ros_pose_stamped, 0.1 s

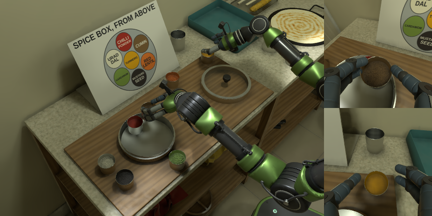R 672 -350 103, 76 -23 -61, -20 -97 12, 62, tips 0 -40 145, 12 39 146, -12 39 146. L 711 92 126, 80 11 -59, 4 -99 -13, 46, tips 0 31 145, 12 -26 145, -12 -36 147. Camera 304 726 990, 32 -57 -76, -87 -48 -1
right_pose: {position: {x: 0.6724, y: -0.3502, z: 0.1030}, orientation: {x: 0.895, y: -0.065, z: 0.429, w: 0.100}}
right_gripper: {position: 0.0621}
right_thumb: {thumb_x: 0.0000, thumb_y: -0.0402, thumb_z: 0.1455}
right_index: {index_x: 0.0115, index_y: 0.0390, index_z: 0.1462}
right_middle: {middle_x: -0.0115, middle_y: 0.0390, middle_z: 0.1462}
left_pose: {position: {x: 0.7106, y: 0.0924, z: 0.1263}, orientation: {x: -0.891, y: 0.013, z: -0.449, w: 0.066}}
left_gripper: {position: 0.0457}
left_thumb: {thumb_x: 0.0000, thumb_y: 0.0315, thumb_z: 0.1450}
left_index: {index_x: 0.0115, index_y: -0.0264, index_z: 0.1453}
left_middle: {middle_x: -0.0115, middle_y: -0.0362, middle_z: 0.1469}

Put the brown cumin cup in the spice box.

right_pose: {position: {x: 0.6725, y: -0.3498, z: 0.1031}, orientation: {x: 0.896, y: -0.064, z: 0.429, w: 0.100}}
right_gripper: {position: 0.0627}
right_thumb: {thumb_x: 0.0000, thumb_y: -0.0405, thumb_z: 0.1448}
right_index: {index_x: 0.0115, index_y: 0.0394, index_z: 0.1462}
right_middle: {middle_x: -0.0115, middle_y: 0.0394, middle_z: 0.1462}
left_pose: {position: {x: 0.7061, y: 0.0853, z: 0.1255}, orientation: {x: -0.891, y: 0.017, z: -0.449, w: 0.064}}
left_gripper: {position: 0.0326}
left_thumb: {thumb_x: 0.0000, thumb_y: 0.0295, thumb_z: 0.1450}
left_index: {index_x: 0.0115, index_y: -0.0304, index_z: 0.1463}
left_middle: {middle_x: -0.0115, middle_y: -0.0292, middle_z: 0.1459}
